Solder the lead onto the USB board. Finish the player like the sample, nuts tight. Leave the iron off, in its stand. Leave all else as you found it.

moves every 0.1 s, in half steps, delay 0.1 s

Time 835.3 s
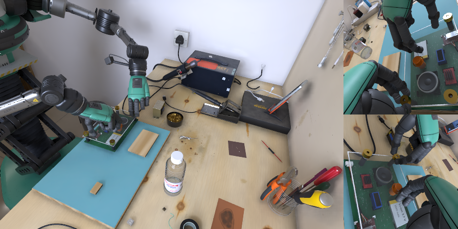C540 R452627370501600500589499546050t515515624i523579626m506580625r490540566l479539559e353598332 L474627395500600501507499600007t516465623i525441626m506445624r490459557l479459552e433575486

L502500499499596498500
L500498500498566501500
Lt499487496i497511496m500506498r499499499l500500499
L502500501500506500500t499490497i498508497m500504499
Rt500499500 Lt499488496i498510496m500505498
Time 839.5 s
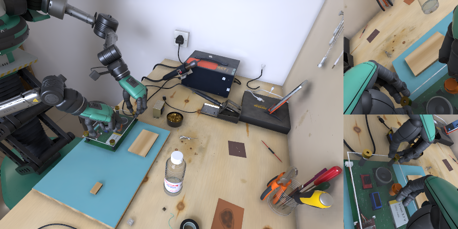C540 R452627370501600500589499546050t515514624i524579626m506580625r490540566l479539559e353598332 L474627395500600499410500544009t515467624i524442626m506445625r490460564l479461558e430580489

L502500499502568499500i497512496m499510495r500500497l501499497
Ri500500499 L502500499500592500500
L502500499500598500500i497512495r500500497l500500498
L502500499498598499500i497513495m500508496r500499497l500500498
L502500499498598499500
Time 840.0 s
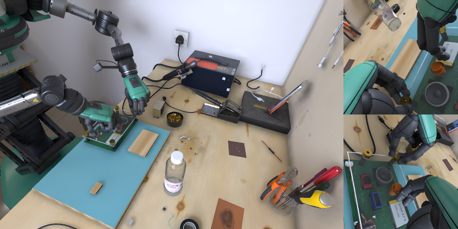C540 R452627370501600500589499546051t515514624i524580625m506580625r490540566l479539559e353598332 L474627395499600501447499585007t518466624i524442626m506447625r490460560l479461555e430576494

L502500499498598501500t498481493r500499497l500499498
L502500499500598500500
L500500500500600500500t495481493m499507497r500499498
Rm500499500 L500500500499600498500i498515494m499506497l500499499
L500500500500574500500e509476421
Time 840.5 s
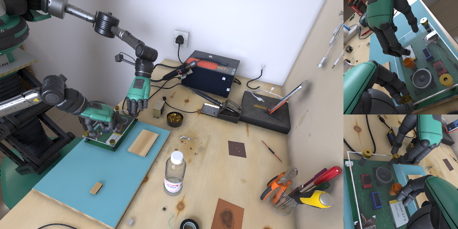C540 R452627370500600500589500546051t515514624i524580625m506580625r490540566l479539559e353598332 L474627395500600500537500593006t520466624i523440626m506447625r490458557l478460552e433575477

Ri500499501m500499501 L500500500500536500500t493482493r499499499l500499499
hold
Rt500499500
Lt494484494i497514495m500505497r500499500
Lt497493498i499506498m500502499
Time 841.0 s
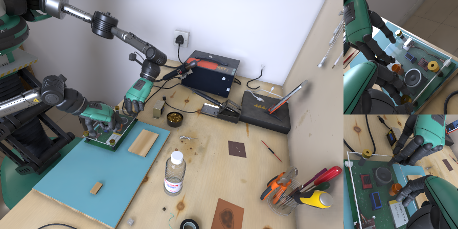C540 R452627370501600500589499546050t515514624i524579626m506579626r490540566l479539559e353598332 L474627395500600500558500581006t519466624i525441626m506448625r490457556l478459551e434573472

Lt501500500i500499500m500499500r500501500
Lt500501500r500501500
Rm499500500 Lt499502500i500499500m500498500
Rt500500501 Lt499502500i500499500m500498500
Rm500501500 L498500501t499504500i499497500m500496500
Rm500501500 Lt498504500i499495499m500489500r500501504l501501504
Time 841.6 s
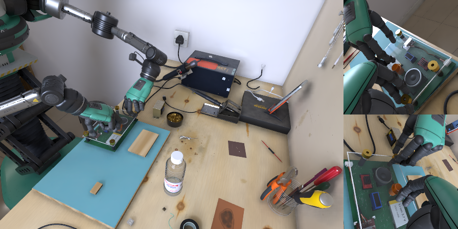C540 R452627370501600500589499546050t515514625i524579626m506579626r490540566l479539559e353598332 L474627395500600500558500581013t520469624i525437627m506444625r490458556l478459551e434572472

Lt497502500i499497499m501488500r500501503l500501503
Lt497500500i500500499m501490500r500501507l501502506
Lt497500500m501498500
Rt500500499i500499500 L502502499500478500500m500502501l500500503
Ri500499499 L504500499501446502500t499500500r500500502l500500502
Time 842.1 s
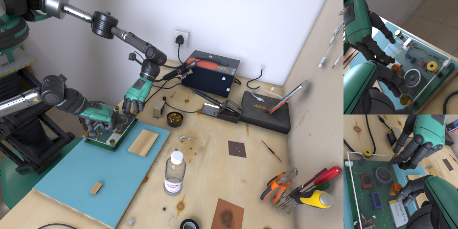C540 R452627370501600500589499546050t515514625i524580626m506580625r490540566l479539559e353598332 L474627395500600500555500584021t515471624i524435625m507434625r490459564l478461558e434573474

L502500501501426502500m500502500r500500502
Rm501500500 L502498499500420500500
L500500500500420500500l501500501
L499500498499418502500r500500501
Ri499499500 L500502500499418502500
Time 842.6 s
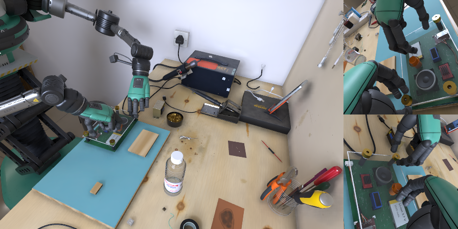C540 R452627370501600500589499546050t515514624i524579625m506580625r490540566l479539559e353598332 L474627395500600501490499599020t515471624i524435625m507436625r490459566l479461559e432575491

R498516499t500500501 L500502500501420502500
Rt500501501 L499500498500442500500
Ri500500501 L499500498500472500500e502494506
hold
Rm500499501
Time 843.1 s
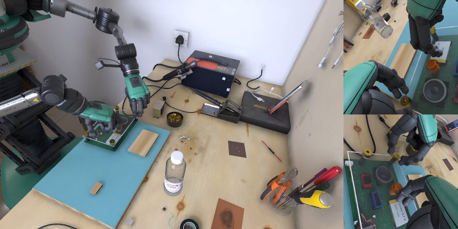C540 R452627370501600500589500546049t515515624i523578625m507580625r490540566l479539559e354598332 L474627395500600500451500587020t515471624i524435625m507436625r490459566l479461560e431574495

hold
Lt500496500i500504500m500504500
Rm499500500 Lt500495500i500505500m500505500
Lt500495500i500505500m500505500
Ri501502500 Lt500495500i499506500m500505500
Lt499500500i499501500m500505500
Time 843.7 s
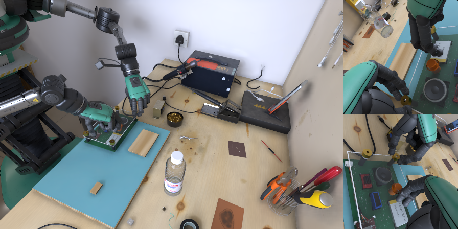C540 R452627370501600500589499546049t515515625i523578626m506579625r490540566l479539559e353598332 L474627395500600500451500587012t515468625i524439626m507441625r490459566l479461560e431574495

Lm500505500
Lt500491497i499506498m499503498
Lt502481494i499510497m499505496r500500497l500500498
Rt500499500i501502500 Lt502478493i498512497m499507496
Lt502480493i498511496r500500497l501500497
Rm501500500 Lr500500497l501499497
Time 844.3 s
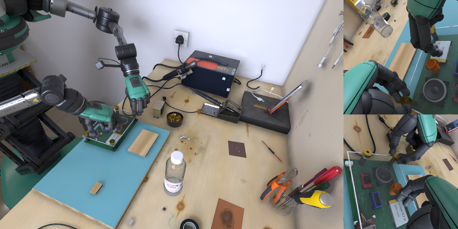C540 R452627370501600500589500546050t515515624i524579625m506579625r490540566l479539559e353598332 L474627395500600500451500587008t515465624i524441626m506444625r490459564l479461558e431574495

hold
Lr500500497l500500498
Rt499499500 L502500499500506500500r500500497l500500498
L502500499500526500500
L504500499500546500500r500499497l500499498
L503500497498556501500
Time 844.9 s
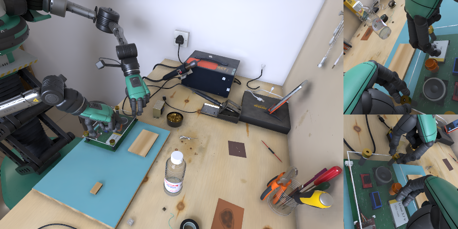C540 R452627370501600500589499546050t515514624i524579625m507579625r490540566l479539559e353598332 L474627395500600501462499592007t516465624i524441626m506445625r490460559l479460553e431574494

Ri500502500 L501500498498558501500
L499500498500560500500t500482494i497513496m500504498r500499499l500499499
Rm500501500 L499500498499554498500
L499500498499532498500t500482494i497515495m500502499r499499499l500499499
Ri499502500 L498500499500512500500t499479492i497517494m500503499r499499499
